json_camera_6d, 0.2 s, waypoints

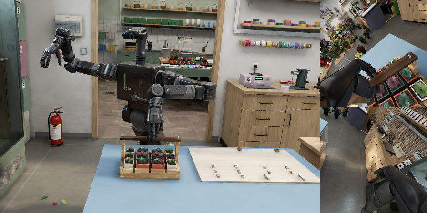R -668 -259 1814, -5 97 25, -47 20 -86, 96, tips 15 -12 123, 21 106 124, 4 106 125, -13 107 122, -28 104 102. L -44 145 1370, -5 97 25, -3 -25 97, 22, tips 15 -28 124, 23 -65 125, 6 -65 125, -10 -42 57, -22 -42 51. Base. Camera 657, 5 -97 -26
{"right": {"position": [-0.668, -0.259, 1.814], "rotation": [0.883, 0.163, -0.440, -0.466, 0.201, -0.862], "gripper": 0.096, "thumb": [0.015, -0.012, 0.123], "index": [0.021, 0.106, 0.124], "middle": [0.004, 0.106, 0.125], "ring": [-0.013, 0.107, 0.122], "little": [-0.028, 0.104, 0.102]}, "left": {"position": [-0.044, 0.145, 1.370], "rotation": [-0.998, -0.036, -0.044, -0.034, -0.250, 0.968], "gripper": 0.022, "thumb": [0.015, -0.028, 0.124], "index": [0.023, -0.065, 0.125], "middle": [0.006, -0.065, 0.125], "ring": [-0.010, -0.042, 0.057], "little": [-0.022, -0.042, 0.051]}, "base": [0.000, 0.000, 0.000]}

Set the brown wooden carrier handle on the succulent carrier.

{"right": {"position": [-0.668, -0.259, 1.814], "rotation": [0.884, 0.162, -0.439, -0.466, 0.205, -0.861], "gripper": 0.096, "thumb": [0.015, -0.012, 0.123], "index": [0.021, 0.106, 0.124], "middle": [0.004, 0.106, 0.125], "ring": [-0.013, 0.107, 0.122], "little": [-0.028, 0.104, 0.102]}, "left": {"position": [-0.044, 0.146, 1.370], "rotation": [-0.998, -0.044, -0.046, -0.034, -0.241, 0.970], "gripper": 0.024, "thumb": [0.015, -0.027, 0.124], "index": [0.023, -0.067, 0.125], "middle": [0.006, -0.067, 0.125], "ring": [-0.011, -0.042, 0.057], "little": [-0.021, -0.042, 0.051]}, "base": [0.000, 0.000, 0.000]}
